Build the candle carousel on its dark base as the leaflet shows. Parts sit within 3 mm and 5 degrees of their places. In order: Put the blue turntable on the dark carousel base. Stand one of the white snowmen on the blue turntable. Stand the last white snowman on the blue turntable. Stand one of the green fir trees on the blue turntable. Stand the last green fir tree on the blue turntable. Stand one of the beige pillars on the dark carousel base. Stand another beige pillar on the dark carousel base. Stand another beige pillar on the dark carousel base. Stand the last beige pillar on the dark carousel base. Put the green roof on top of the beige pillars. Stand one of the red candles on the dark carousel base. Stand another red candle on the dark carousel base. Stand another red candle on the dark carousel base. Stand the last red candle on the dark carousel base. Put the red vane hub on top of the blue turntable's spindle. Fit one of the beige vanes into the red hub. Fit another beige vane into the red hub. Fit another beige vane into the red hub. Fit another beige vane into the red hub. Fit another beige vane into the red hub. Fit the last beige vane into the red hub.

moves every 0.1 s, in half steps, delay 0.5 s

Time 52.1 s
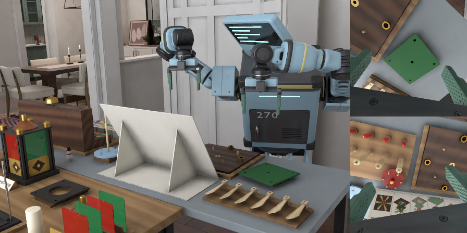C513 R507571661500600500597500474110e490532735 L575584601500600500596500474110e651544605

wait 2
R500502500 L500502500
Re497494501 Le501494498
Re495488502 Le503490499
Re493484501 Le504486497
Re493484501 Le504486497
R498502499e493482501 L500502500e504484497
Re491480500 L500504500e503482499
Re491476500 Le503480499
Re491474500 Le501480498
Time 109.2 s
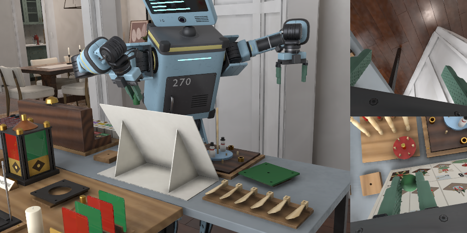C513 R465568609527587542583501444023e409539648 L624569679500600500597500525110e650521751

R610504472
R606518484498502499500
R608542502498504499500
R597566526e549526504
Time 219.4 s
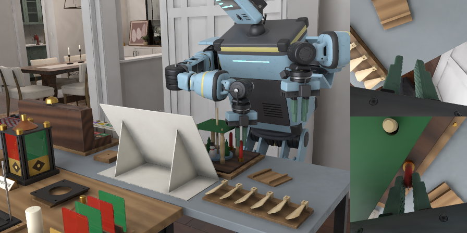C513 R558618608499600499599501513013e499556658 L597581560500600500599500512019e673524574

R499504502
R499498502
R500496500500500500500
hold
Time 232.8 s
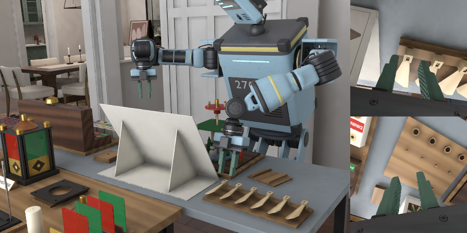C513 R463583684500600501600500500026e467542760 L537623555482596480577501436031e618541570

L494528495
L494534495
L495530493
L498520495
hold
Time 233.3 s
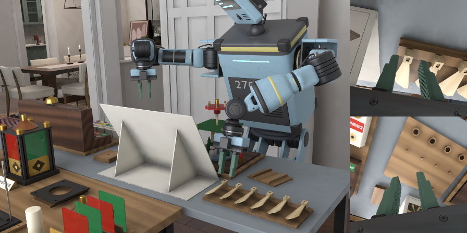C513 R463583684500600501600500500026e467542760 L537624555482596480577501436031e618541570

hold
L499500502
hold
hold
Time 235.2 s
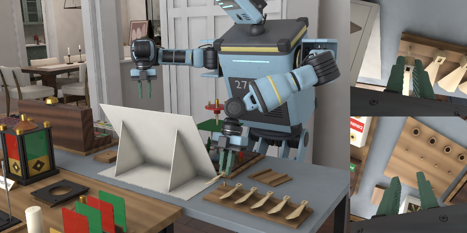C513 R463583684500600501600500500026e467542760 L536618553482596479577501436014e618537570

L498388568500476500500e488430528
L498400580500474500500e485426535
L500424598498474499500e477436538
L501450614497474501500
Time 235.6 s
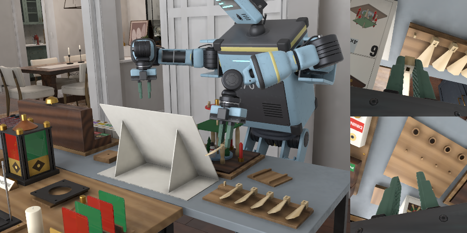C513 R463583684500600501600500500026e467542760 L536594562484596477584501445014e620522572

L500478625497476501500
L498496626500476500500
L499512615500478500500
L499522596500482500500e450484542
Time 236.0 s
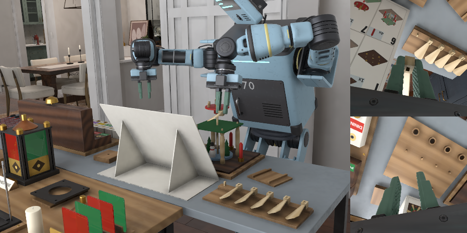C513 R463583684500600501600500500026e467542759 L536573575488596474592500460014e618511577

L499526560500490500500
L500526527500496500500
L500518509
hold
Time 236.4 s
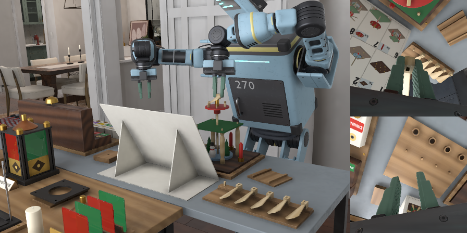C513 R463583684500600501600500500026e467542760 L537567601493595470597500477014e609502586

hold
hold
hold
L501506498
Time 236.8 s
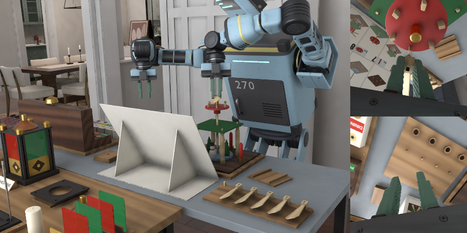C513 R463583684500600501600500500026e467542759 L537572616496595469599500486014e601500592

L500512500
L500514500
L500514500
L502516501
L502516501
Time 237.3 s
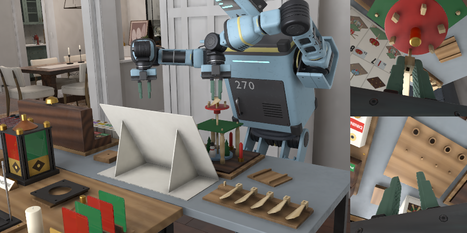C513 R463583684500600501600500500026e467542760 L537573616496595469599500486014e601501592

L500516500
L498514499
hold
L500502500
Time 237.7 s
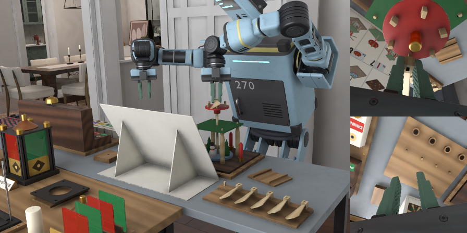C513 R463583684500600501600500500026e467542760 L537576616496595469599500486014e600502591

hold
hold
hold
L500500500500500500510
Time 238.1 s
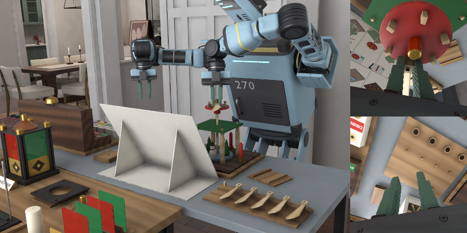C513 R463583684500600501600500500026e467542760 L537579616496595469599500486014e599504591

hold
hold
hold
hold
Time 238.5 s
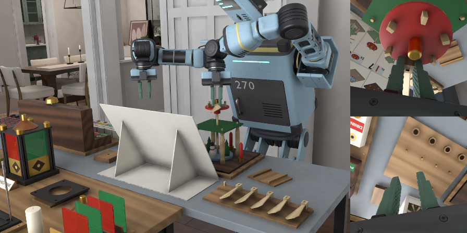C513 R463583684500600501600500500026e467542760 L537579616496595469599500486014e599504591

hold
L500486504500500500508
L501468507
L503450504502502501500
L507440490503504499500
L510444453506508496500
L511456414508512493500e553502466
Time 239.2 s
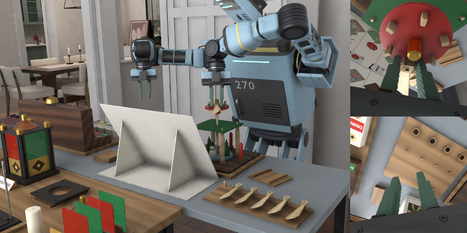C513 R463583684500600501600500500026e467542760 L537579616496595469599500486024e599503591

L512468385510516494500e558512460
L516474374510516494500
L517486370510518494500
L516498369510520494500
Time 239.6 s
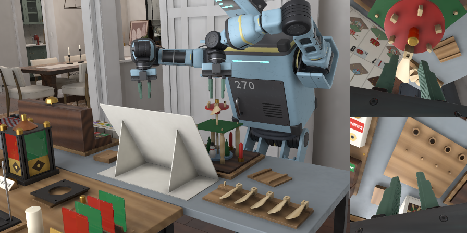C513 R463583684500600501600500500026e467542760 L537569616495595470599500485032e603500591

L515530376512520493500
L515560389512520493500
L510592411510520494500
L509612433509520496500e497562479
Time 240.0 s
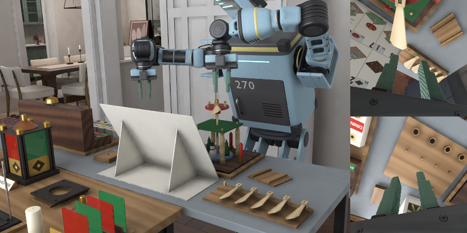C513 R463583684500600501600500500026e467542760 L540561594497597477597497474032e615503583

L506624447511520496500
L506624452511520496500
L505626453510518498500
L504626455510518498500
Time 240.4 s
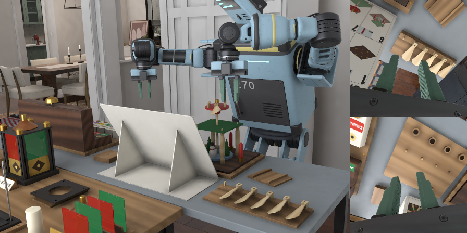C513 R463583684500600501600500500026e467542760 L544569564499599488591496458032e621517574

L506616461510516498500
L503600470507512499500
L502574483
L501546494500502500500
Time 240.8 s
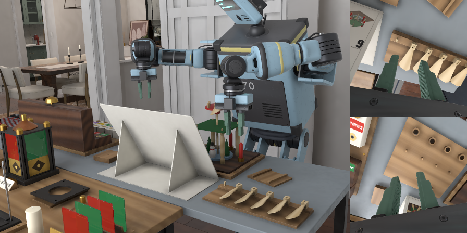C513 R463583684500600501600500500026e467543759 L545592554501600496584497446032e619529571

L500520500
hold
hold
hold
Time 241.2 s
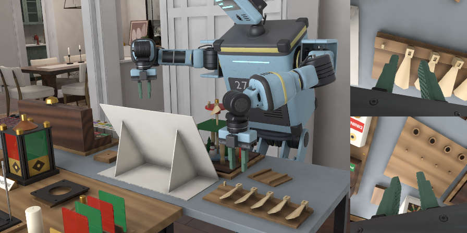C513 R463583684500600501600500500026e467543759 L546618545502600503578500437032e614545571

L500514500
L502528501e496508504
L502534501
L500530500
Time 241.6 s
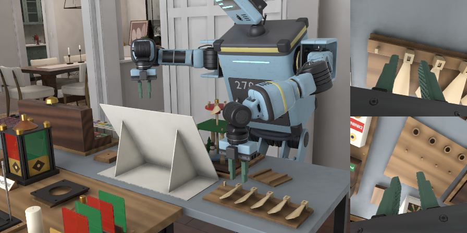C513 R463583684500600501600500500026e467543759 L546624544503600504577500436032e613549572

L501522503
L500506500
hold
hold
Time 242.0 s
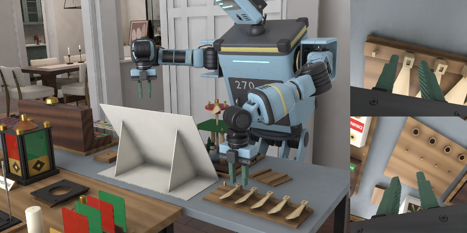C513 R463582684500600501600500500026e467542760 L546628544502600503577500436032e612550572

hold
L500500500500500500468
hold
hold
hold
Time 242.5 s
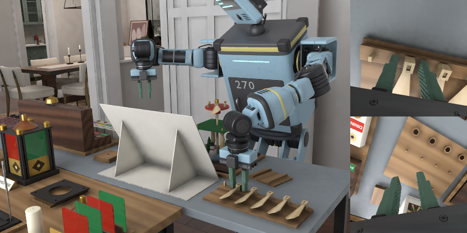C513 R463583684500600501600500500026e467542760 L546631545502600503577500436032e611552573

hold
hold
L500490500
L500476500
L498456499
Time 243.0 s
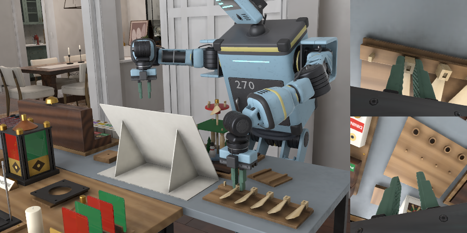C513 R463583684500600501600500500026e467542760 L546631545502600503577500436014e611552573

L499438497
L497424501500494500500
L498418508500484500500
L496420522500462500500
L496422540500436500500
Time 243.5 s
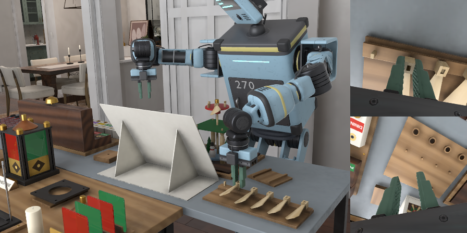C513 R463583684500600501600500500026e467542760 L546628545502600503577500436014e612551572

L494422553500418500500e521444499
L495418555500408500500e519438503
L495418555500404500500e517440506
L496418558500404500500e515438510
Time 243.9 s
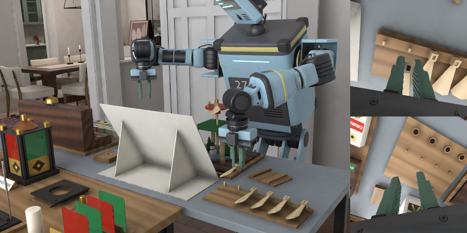C513 R463583684500600501600500500026e467542760 L546611546502600503583500444014e614542571

L496418558500404500500
L496418558500402500500
L494420562500402500500
L493436568501402498500e496442525
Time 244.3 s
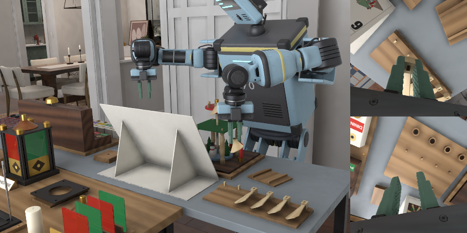C513 R463583684500600501600500500026e467542759 L545594557500600503600500502014e619530571

L491454576501404498500e490436533
L492474583500408500500e487438536
L493488590500408500500e484446537
L493494595501406498500e478450540
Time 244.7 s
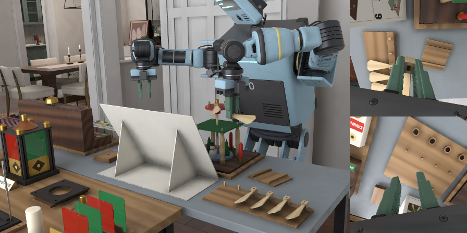C513 R463583684500600501600500500026e467543759 L544574572498600502567500574014e622514574

L492500597501406498500e473452545
L490500600501404498500e469450554
L493500604501400498500e467448562
L492500606502400501500e467448571
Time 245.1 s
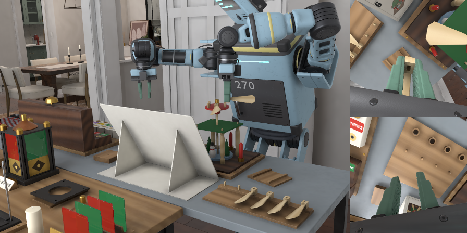C513 R463583684500600501600500500026e467542760 L542567590498600500503500600014e619501582

L491500603502402501500
L494510589503414499500e465478552
L494520571501430498500e468504520
L496528545502456501500e474522494
